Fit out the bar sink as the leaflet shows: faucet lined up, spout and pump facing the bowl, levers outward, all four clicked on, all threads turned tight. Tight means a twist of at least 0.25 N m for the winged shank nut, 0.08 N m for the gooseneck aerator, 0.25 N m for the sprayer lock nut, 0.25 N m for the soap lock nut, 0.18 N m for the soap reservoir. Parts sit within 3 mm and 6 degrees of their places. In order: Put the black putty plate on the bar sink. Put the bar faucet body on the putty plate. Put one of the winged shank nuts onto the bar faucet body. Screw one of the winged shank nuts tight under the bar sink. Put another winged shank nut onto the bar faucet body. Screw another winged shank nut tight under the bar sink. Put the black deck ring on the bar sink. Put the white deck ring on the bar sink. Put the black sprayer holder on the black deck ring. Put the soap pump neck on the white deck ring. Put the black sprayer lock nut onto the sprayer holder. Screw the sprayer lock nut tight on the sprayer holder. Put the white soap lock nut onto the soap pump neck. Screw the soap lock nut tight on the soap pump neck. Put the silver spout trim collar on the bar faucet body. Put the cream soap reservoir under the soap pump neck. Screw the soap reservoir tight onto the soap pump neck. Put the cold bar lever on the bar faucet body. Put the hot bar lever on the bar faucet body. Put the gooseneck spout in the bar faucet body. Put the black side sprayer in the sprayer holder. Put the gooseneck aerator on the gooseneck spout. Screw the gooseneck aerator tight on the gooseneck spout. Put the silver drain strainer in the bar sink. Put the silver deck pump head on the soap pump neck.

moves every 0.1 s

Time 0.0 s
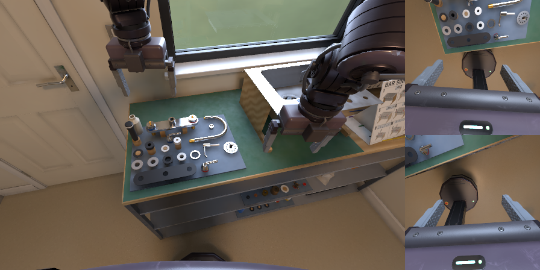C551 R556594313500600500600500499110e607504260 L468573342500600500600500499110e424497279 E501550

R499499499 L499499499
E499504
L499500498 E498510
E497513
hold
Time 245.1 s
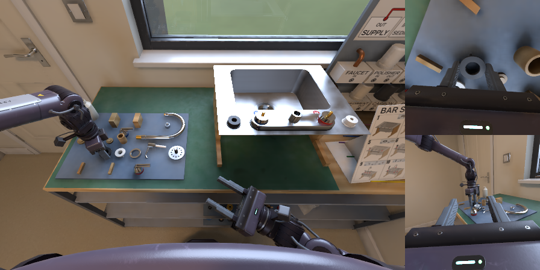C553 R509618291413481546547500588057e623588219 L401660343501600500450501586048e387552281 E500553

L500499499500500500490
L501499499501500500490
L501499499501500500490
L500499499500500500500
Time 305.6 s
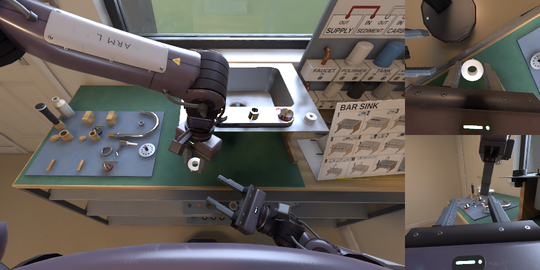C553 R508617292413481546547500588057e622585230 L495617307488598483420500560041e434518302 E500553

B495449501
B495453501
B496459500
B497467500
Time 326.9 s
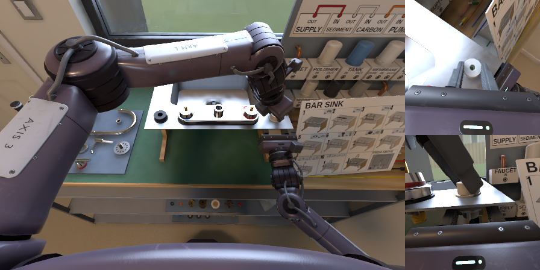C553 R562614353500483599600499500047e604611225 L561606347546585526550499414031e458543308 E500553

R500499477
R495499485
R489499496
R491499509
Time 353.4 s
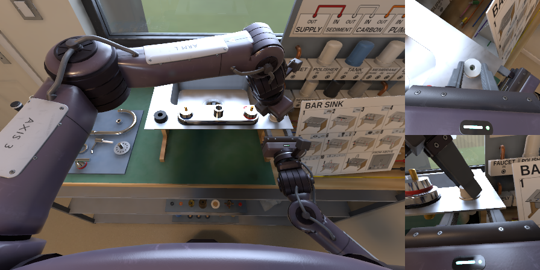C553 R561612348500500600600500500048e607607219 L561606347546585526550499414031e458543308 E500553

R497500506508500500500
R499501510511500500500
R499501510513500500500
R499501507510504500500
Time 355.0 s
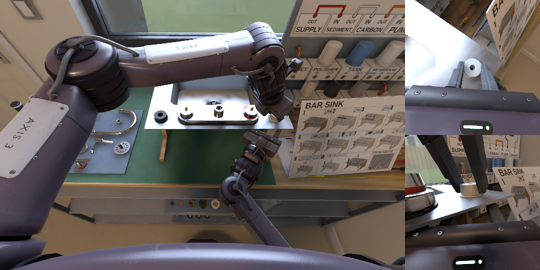C553 R564613351556481581582499443048e563628232 L561606347546585526550500414031e459543308 E500553

hold
R499499499500500500494
hold
hold
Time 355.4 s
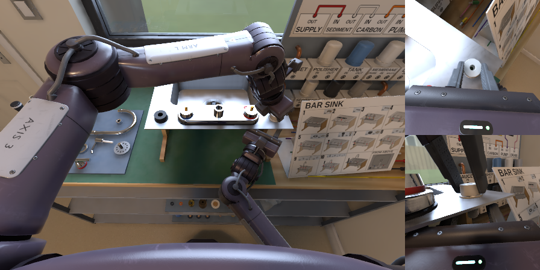C553 R564613351556481581582499443042e563628232 L561606347546585526550499414031e459543308 E500553

hold
R500499499500500500494
hold
R500499499501500500494
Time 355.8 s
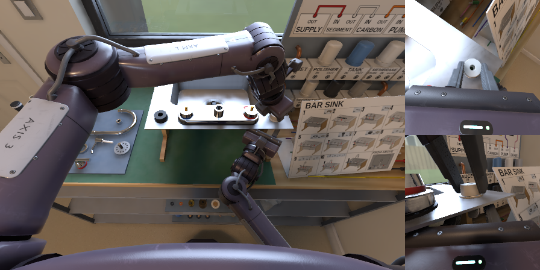C553 R564613351556481581582499443038e563628232 L561606347546585526550499414031e459543308 E500553

hold
R499499499500496500494
R498499500500489500500
R497499501500483500500
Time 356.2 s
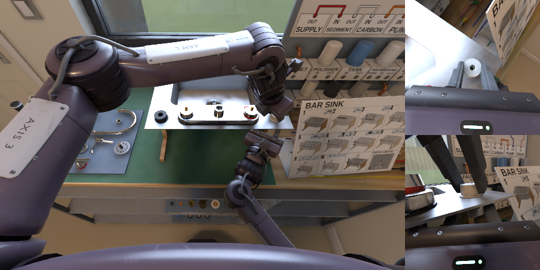C553 R563613352548481586587500451039e567627230 L562606347546585526550499414031e459543308 E500553

R497499501500480500500
R496499500500480500504
R496499500500480500500
R497499499500485500500
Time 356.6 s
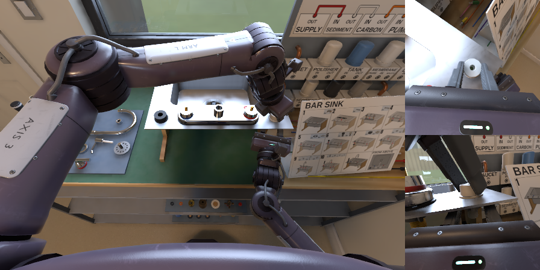C553 R562613352522481596597500477039e585622224 L561606347546585526550500414031e458543308 E500553

R498499498500492499500
hold
R499499499500499500500
hold
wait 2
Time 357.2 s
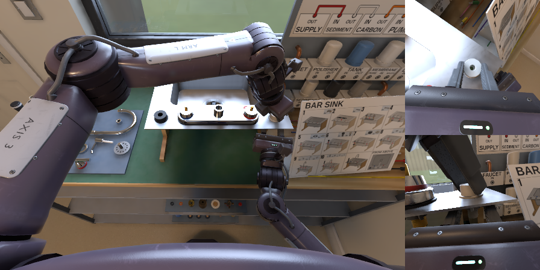C553 R562613352519481596598499480039e589620223 L561606347546585526550500414031e458543308 E500553

R498499499500492500500
R496499499500485500500
R497499498500488500500
hold
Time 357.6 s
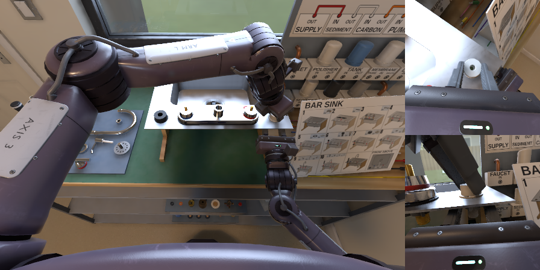C553 R561613352506481598600500494039e597615222 L561606348546585526550499414031e458543308 E500553

hold
R498499500500492500500
R496499500500485500500
R497499499500489500500
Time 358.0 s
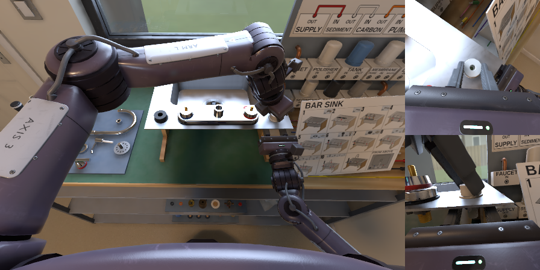C553 R560613352495481598600500505039e604611222 L561606348546585526550499414031e458543308 E500553

hold
hold
R497499499500492500500e514489505
R496499499500485500500
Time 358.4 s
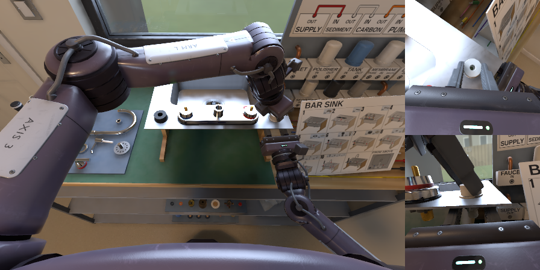C553 R560613352487481597599500513038e608607223 L561606348546585526551500414031e458543308 E500553

R496499499500483500500
R496499500500484500504
R497499500500490500500
R498499500500497500504
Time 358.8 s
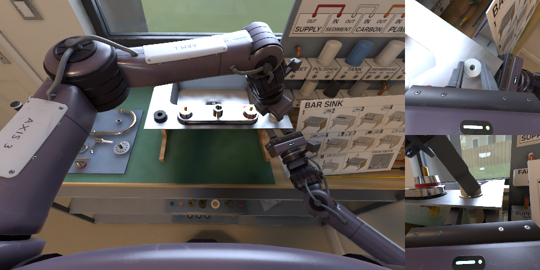C553 R559613352466481592594500534036e616599225 L561606348546585526550499414031e458543308 E500553

hold
R498499500500501500504
hold
hold
R498499500500501500512
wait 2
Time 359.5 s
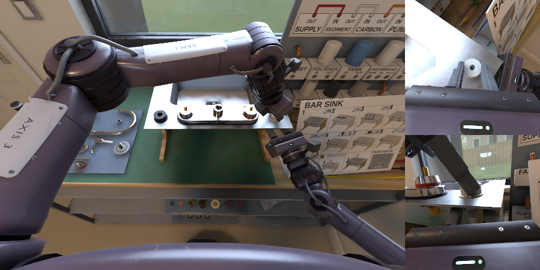C553 R559613352466481592594500535035e616599225 L561606348546585526550500414031e458543308 E500553

hold
hold
hold
R500500499500504500500
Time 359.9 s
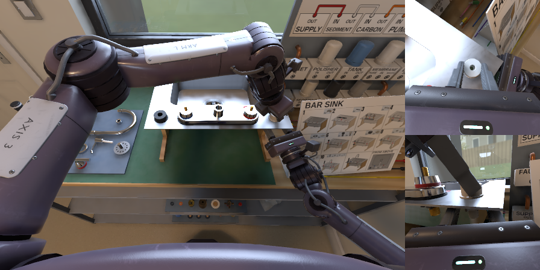C553 R558613352467481592594500534047e616599225 L561606347546585526550499414031e458543308 E500553

R502500499500511500500
R502499500500516499500
R502498500500518499500
R502499499501518500500
